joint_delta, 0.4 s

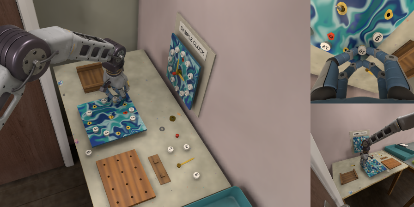R joints -34 49 77 3 46 -96, 882 405 859, 10 11 -99, -62 78 3, 16, tips 18 -16 146, 18 16 146, -18 6 145, -18 -5 146. Torso joints 371. Base. Camera 630 -412 1723, 32 60 -73, 91 -40 7

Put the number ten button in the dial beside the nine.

R500504501500494499501t500499500i500500499m500501500r500499500
